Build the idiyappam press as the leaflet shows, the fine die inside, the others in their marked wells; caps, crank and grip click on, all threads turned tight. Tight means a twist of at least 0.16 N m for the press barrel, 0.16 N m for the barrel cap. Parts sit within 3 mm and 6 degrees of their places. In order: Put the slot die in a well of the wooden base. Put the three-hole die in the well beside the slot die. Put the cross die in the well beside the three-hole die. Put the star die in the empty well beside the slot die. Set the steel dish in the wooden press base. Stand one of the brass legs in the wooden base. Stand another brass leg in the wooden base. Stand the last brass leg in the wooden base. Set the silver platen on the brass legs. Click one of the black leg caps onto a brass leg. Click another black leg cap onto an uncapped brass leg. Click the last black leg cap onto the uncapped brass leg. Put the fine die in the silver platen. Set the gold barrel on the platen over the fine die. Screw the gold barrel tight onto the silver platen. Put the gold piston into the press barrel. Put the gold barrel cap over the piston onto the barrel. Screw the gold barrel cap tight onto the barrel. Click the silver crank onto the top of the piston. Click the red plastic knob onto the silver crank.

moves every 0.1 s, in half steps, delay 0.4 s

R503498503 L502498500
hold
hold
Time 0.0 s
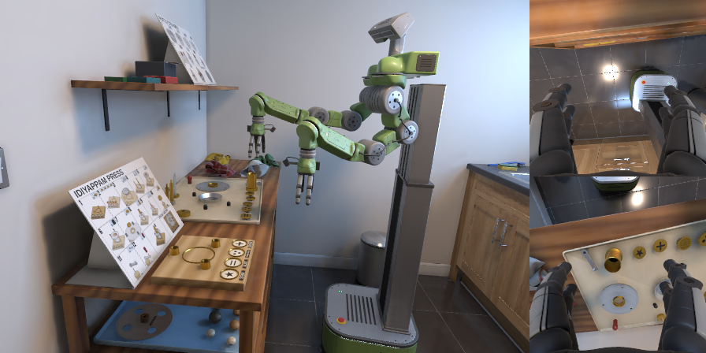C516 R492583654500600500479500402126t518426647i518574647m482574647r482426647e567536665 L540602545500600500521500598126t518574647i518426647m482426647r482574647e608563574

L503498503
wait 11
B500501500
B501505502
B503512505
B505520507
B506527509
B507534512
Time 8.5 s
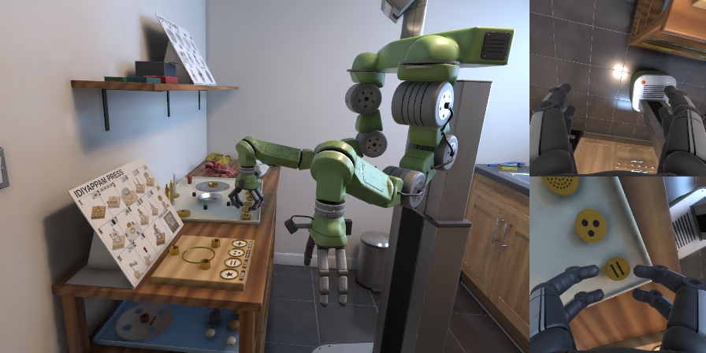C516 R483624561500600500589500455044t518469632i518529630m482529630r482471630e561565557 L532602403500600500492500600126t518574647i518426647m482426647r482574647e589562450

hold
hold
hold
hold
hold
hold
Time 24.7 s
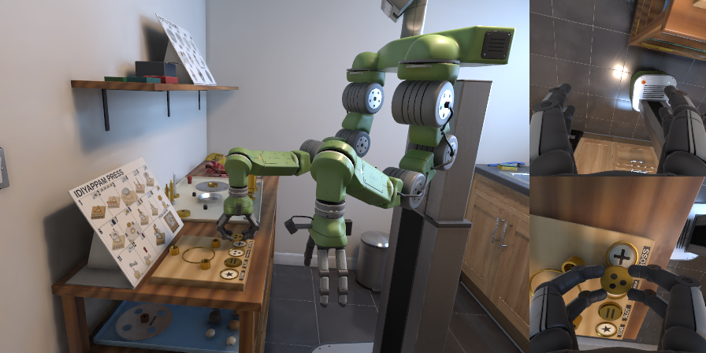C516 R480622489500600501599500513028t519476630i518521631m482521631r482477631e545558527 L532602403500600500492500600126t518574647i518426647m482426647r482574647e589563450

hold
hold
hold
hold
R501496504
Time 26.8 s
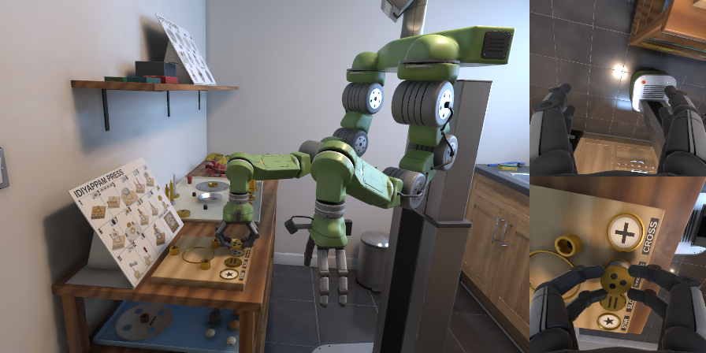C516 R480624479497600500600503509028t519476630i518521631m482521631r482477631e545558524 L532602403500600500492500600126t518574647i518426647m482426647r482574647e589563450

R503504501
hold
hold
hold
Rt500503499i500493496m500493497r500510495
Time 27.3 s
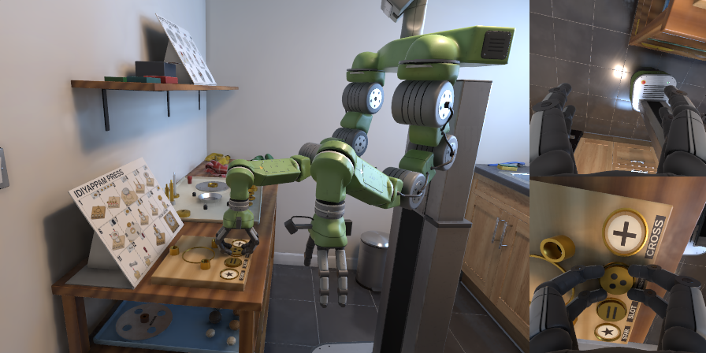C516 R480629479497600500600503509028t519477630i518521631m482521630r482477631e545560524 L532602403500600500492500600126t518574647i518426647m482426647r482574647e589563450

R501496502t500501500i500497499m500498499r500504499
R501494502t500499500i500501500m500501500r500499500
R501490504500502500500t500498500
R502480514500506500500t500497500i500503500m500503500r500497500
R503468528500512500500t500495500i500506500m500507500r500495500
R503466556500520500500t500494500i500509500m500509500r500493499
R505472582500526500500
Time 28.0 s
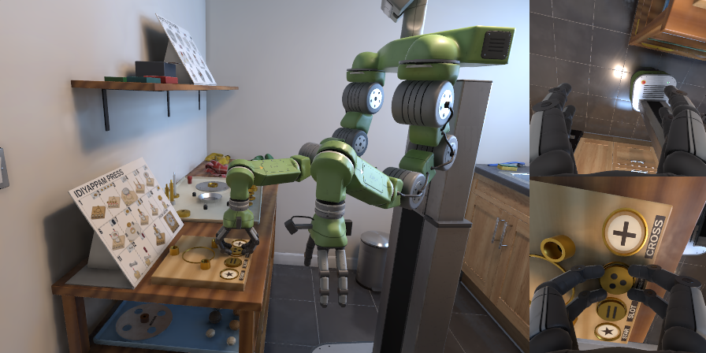C516 R480629479497600500600503509029t519476630i518521631m482521631r482477631e545560524 L532602403500600500492500600126t518574647i518426647m482426647r482574647e589563450

R505480601500530500500t499498501
R506486609499532498500m500502500
R506494611501532497500
R506498611501532497500
R506498611502534499500
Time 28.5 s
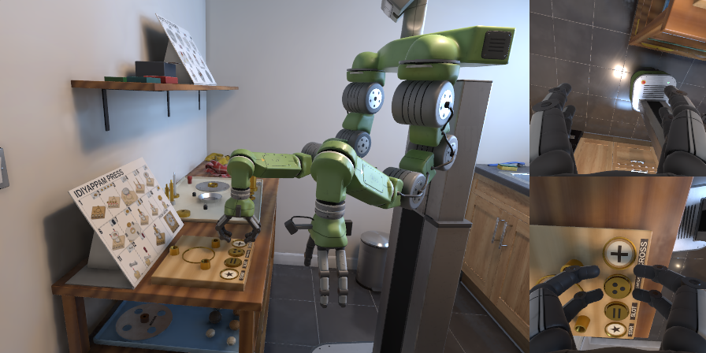C516 R481622490497600500600503496043t519470630i518529631m482529631r482470631e548561530 L532602403500600500492500600126t518574647i518426647m482426647r482574647e589563450

R508498611502534499500
R508500611501534497500
R506500611501532497500
R506502611500532500500
R508502609500532500500
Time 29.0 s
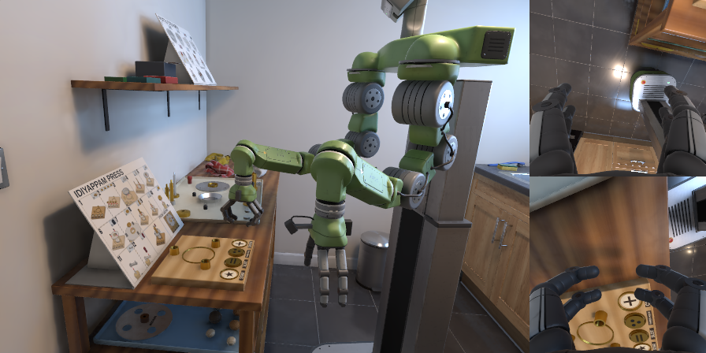C516 R482620518498600500594502467045t518469631i518531631m482531631r482469630e556565544 L532602403500600500492500600126t518574647i518426647m482426647r482574647e588563450

R508502609502534499500
R506500609502534499500
R508502609502532499500
R508502609500532500500
R507502607500532500500
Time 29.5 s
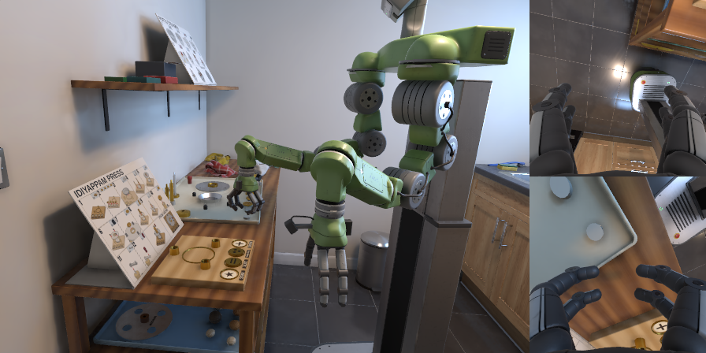C516 R483621546499600500580501441045t518469631i518531631m482531631r482469630e561567553 L532602403500600500492500600126t518574647i518426647m482426647r482574647e588563450

R506502609502532499500
R508502609502532499500
R508502609500532500500
R507502607500534500500
R507504607502532499500
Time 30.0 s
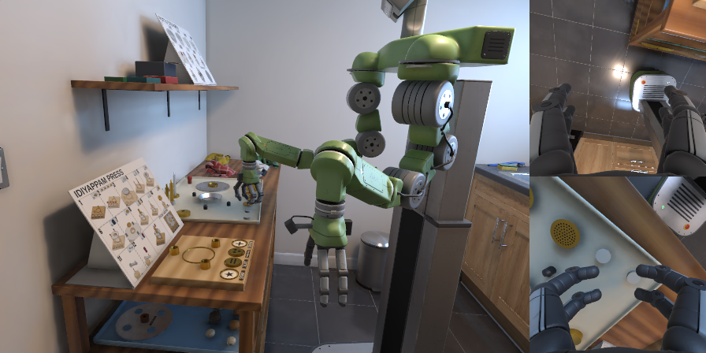C516 R485621572499600500562501421045t518469631i518531631m482531631r482469630e561568561 L532602403500600500492500600126t518574647i518426647m482426647r482574647e588563450

R506504599502530499500
R507504588500526500500
R506504563500520500500
R504502539503512501500
R504500518503506501500
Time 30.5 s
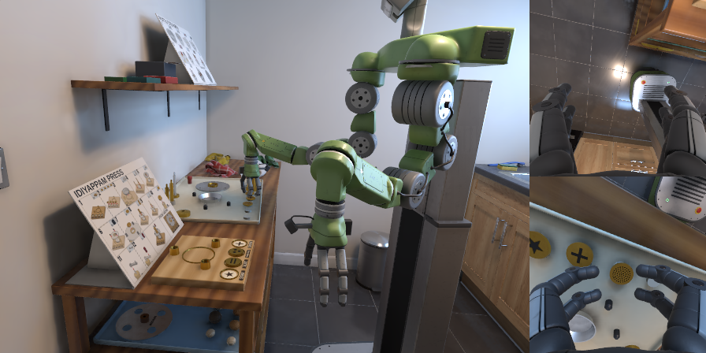C516 R486622603500600500533500406045t518469631i518531631m482531631r482469630e556567571 L532602403500600500492500600126t518574647i518426647m482426647r482574647e588563450

hold
hold
hold
hold
hold
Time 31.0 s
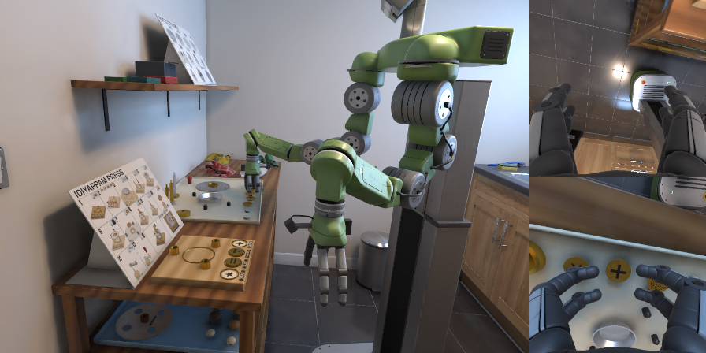C516 R487624619500600500518500402045t518469631i518531631m482531631r482469630e553566578 L532602403500600500492500600126t518574647i518426647m482426647r482574647e588563450

R501498497
hold
hold
hold
hold
hold
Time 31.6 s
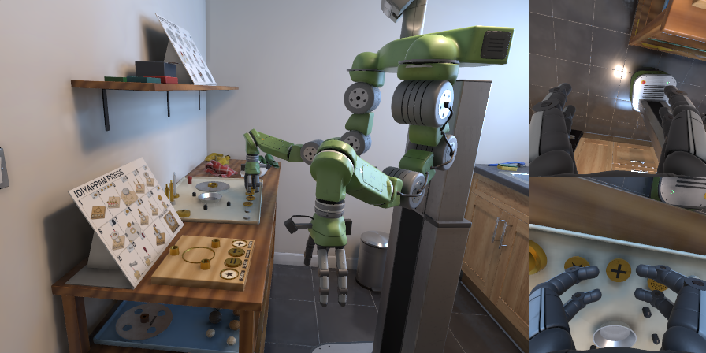C516 R487623618500600500518500402045t518469631i518531631m482531631r482469630e553566578 L532602403500600500492500600126t518574647i518426647m482426647r482574647e588563450

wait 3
R501520497
R499538496
R499544496
R499536498
R501522497
hold
hold
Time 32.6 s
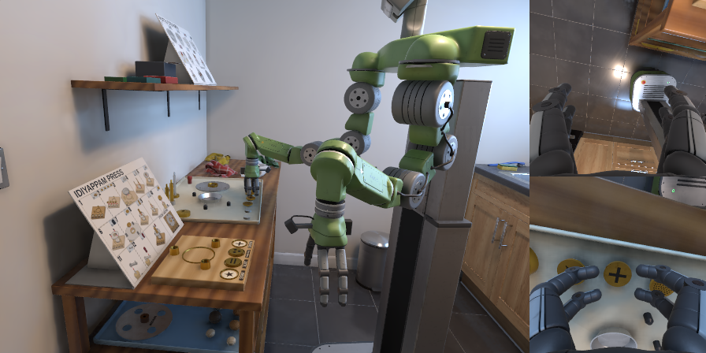C516 R486629618500600500518500402045t518469631i518531631m482531631r482469630e552567578 L532602403500600500492500600126t518574647i518426647m482426647r482574647e588563450

hold
Rt500504500i500497500m500497500r500503500
Rt500510500i500491500m500492500r500508500
Rt500513500i500488500m500488500r500512500
Ri500488500m500488500r500512500
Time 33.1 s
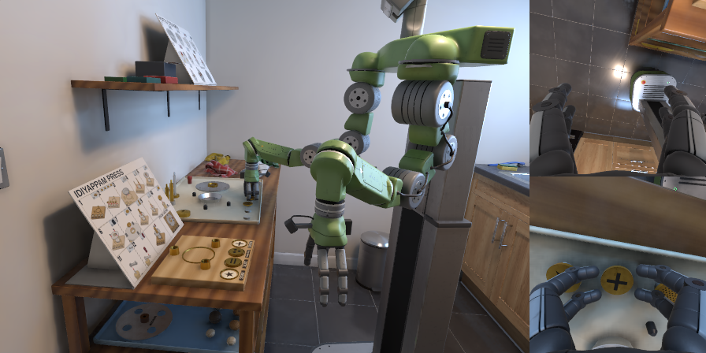C516 R486633618500600500518500402045t518469631i518531631m482531631r482469630e552569578 L532602403500600500492500600126t518574647i518426647m482426647r482574647e588563450

Rt500495500m500492500
Rt500497497i500497497m500496497r500501498
Rt500501496i500494495m500493494r500506495
R503502501t500505497i500491494m500491494r500510494
Ri500492496r500510495
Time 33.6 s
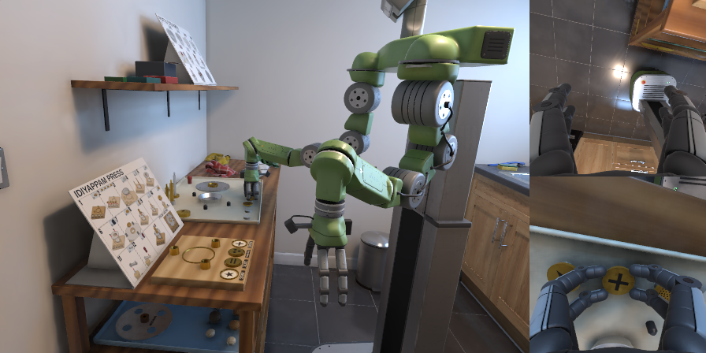C516 R486632618500600500518500402027t518479632i518522632m482524632r482478631e552569578 L532602403500600500492500600126t518574647i518426647m482426647r482574647e588563450

hold
R501496497
R501486491500496500500
R502474480500492500500
R503470457500482500500
R501474430500474500500
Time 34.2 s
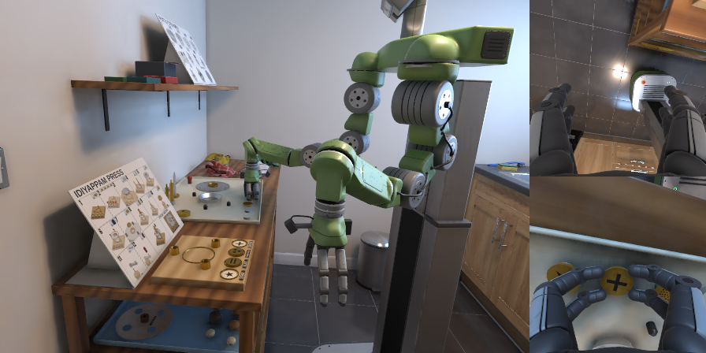C516 R486633618500600500518500402028t518476629i518521630m482522630r482476630e552569578 L532602403500600500492500600126t518574647i518426647m482426647r482574647e588563450

R499478410500468500500
R499480399499466498500
R499482393499464498500
R497486394500462500500
R497490394498462501500
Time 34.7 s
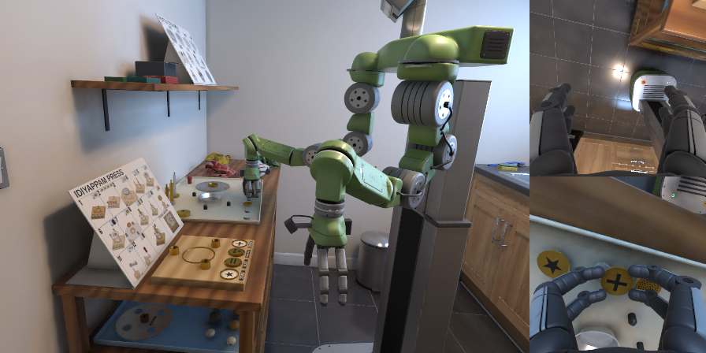C516 R486628609500600500529500404028t518476629i518521630m482522630r482476630e555569573 L532602403500600500492500600126t518574647i518426647m482426647r482574647e588563450

R497490394497462499500
R497490394497464499500
R497494394500464500500
R496494396498464501500
R497494394498462501500
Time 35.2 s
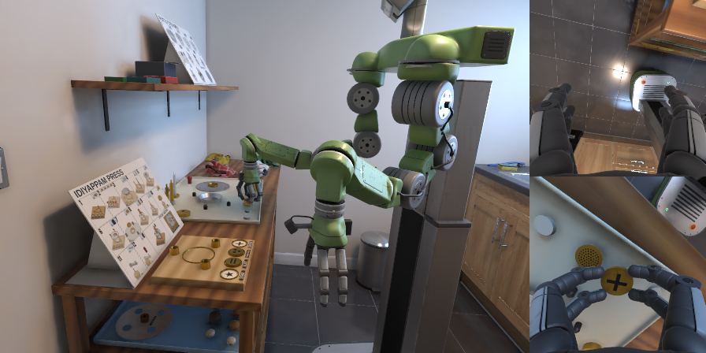C516 R485624585500600501556501417028t518476629i518521630m482522630r482476630e560569563 L532602403500600500492500600126t518574647i518426647m482426647r482574647e588563450

R497494394498462501500
R497496394498464501500
R498498396497464499500
R496498396497462499500
R496498394498462501500
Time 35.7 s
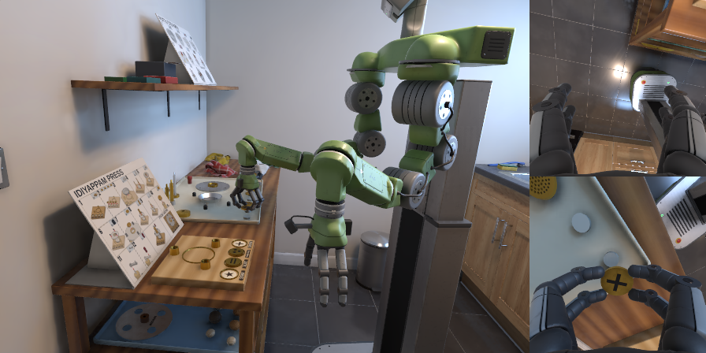C516 R484622554500600501582500443028t518476629i518521630m482522630r482476630e561569555 L532602403500600500492500600126t518574647i518426647m482426647r482574647e588563450

R497500394498464501500
R498500396498464501500
R496500396498464501500
R496500403498466501500
R498502415498470501500
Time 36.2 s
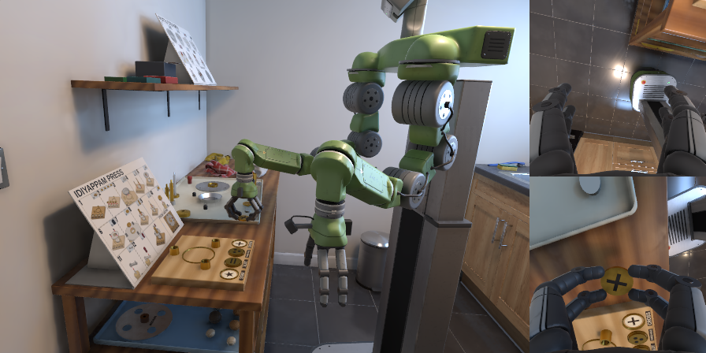C516 R483622526501600500597500474028t518476629i518521630m482522630r482476630e556568546 L532602403500600500492500600126t518574647i518426647m482426647r482574647e588563450

R499502439498478501500
R499502463499486503500
R500500485499494503500
hold
hold
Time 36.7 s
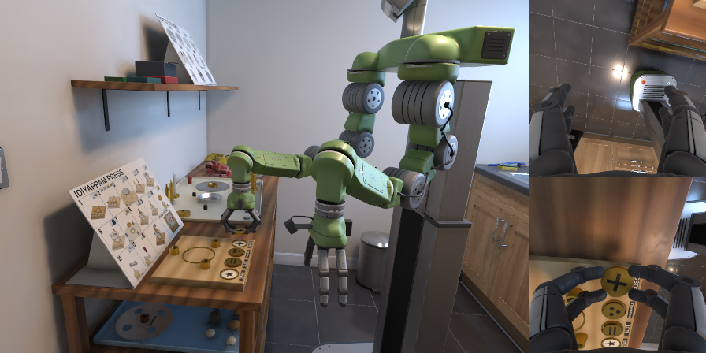C516 R482623500501600501600499505028t518476629i518521630m482522630r482476630e550565535 L532602403500600500492500600126t518574647i518426647m482426647r482574647e589563450

hold
hold
hold
hold
hold
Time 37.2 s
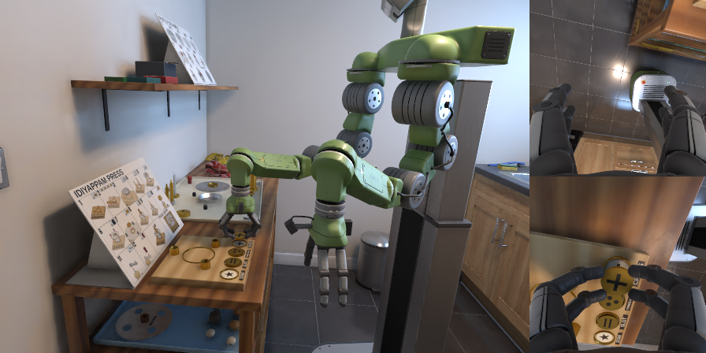C516 R481623494500600500599500512028t518476629i518521630m482522630r482476630e549564532 L532602403500600500492500600126t518574647i518426647m482426647r482574647e589563450

R501498504
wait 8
R505504503501494502500
R505510503501490504500
R505516503499492504500
R503518501
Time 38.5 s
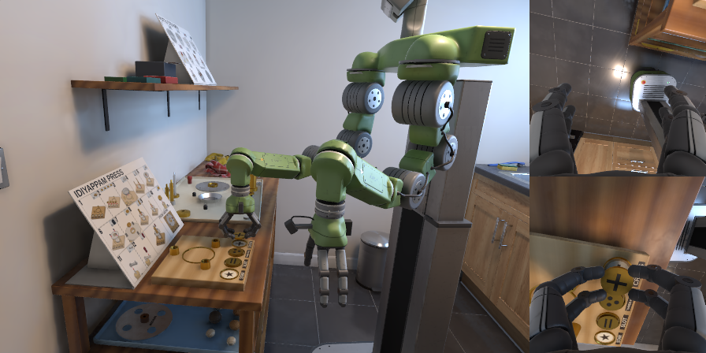C516 R481623495500600500599500511028t518476629i518521630m482522630r482476630e549564533 L532602403500600500492500600126t518574647i518426647m482426647r482574647e589563450

R501520502
R501520502
R501512502
R503504501t500504497m500492497r500510496
hold
